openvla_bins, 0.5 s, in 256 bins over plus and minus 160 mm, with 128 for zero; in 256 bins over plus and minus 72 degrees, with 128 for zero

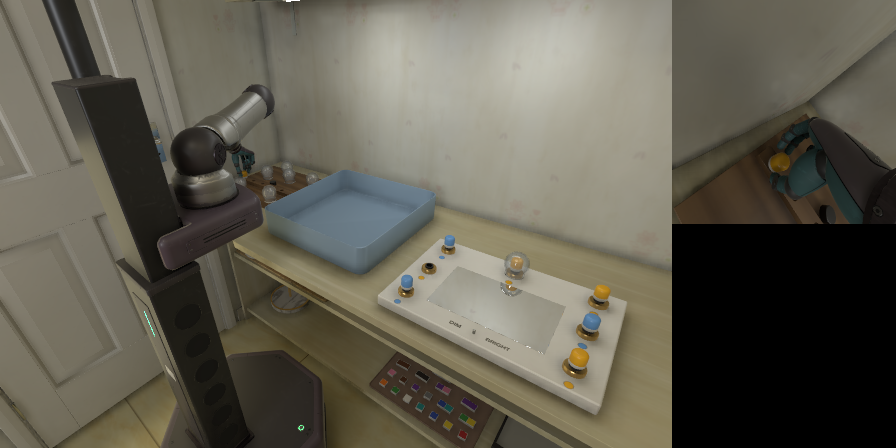R -403 -226 1566, 6 86 50, 25 -50 83, 36, tips 15 21 124, 24 72 125, 6 72 125, -10 40 66, -21 39 60. Base. Camera 606, -5 -87 -49

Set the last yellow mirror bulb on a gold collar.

128 128 128 128 128 128 67 128 132 128 128 124 128 128 124 128 128 128 128 128 128 128 128 128 128
